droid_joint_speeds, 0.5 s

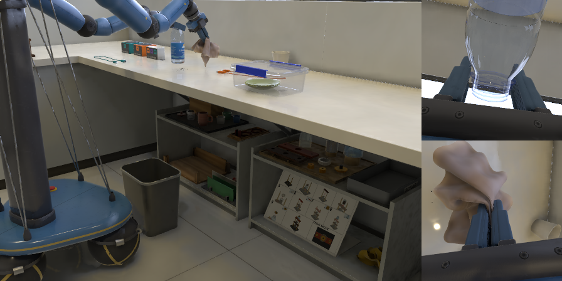R joints -3 51 64 -13 -85 111, 803 -227 891, 52 -19 -84, 78 -30 55, 8. L joints -14 50 56 19 -37 -19, 866 -30 936, 84 -42 -34, 44 90 0, 55. Torso joints 508. Base. Camera -976 -1330 1091, 81 49 -33, 52 -86 0

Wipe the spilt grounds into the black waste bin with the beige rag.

[0.03, 0.20, -0.49, -0.02, 0.26, 0.07, 0.96, 0.00, 0.00, 0.00, 0.00, 0.00, 0.00, 0.45, 0.000, 0.000, 0.000, 0.000]
